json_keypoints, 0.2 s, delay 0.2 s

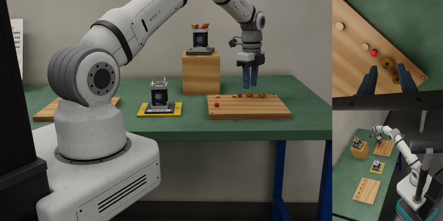R 759 -36 69, 0 0 -100, 99 -15 0, 37. Base. Camera -334 -542 383, 72 61 -33, 63 -78 -4
{"arm": {"points": [758.5, -36.3, 189.3, 730.7, -32.1, 69.2, 786.7, -40.4, 69.3]}, "base": [0.0, 0.0, 0.000]}

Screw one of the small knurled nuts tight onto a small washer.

{"arm": {"points": [758.6, -35.5, 180.6, 730.8, -31.2, 60.6, 786.6, -39.6, 60.6]}, "base": [0.2, 0.0, 0.000]}
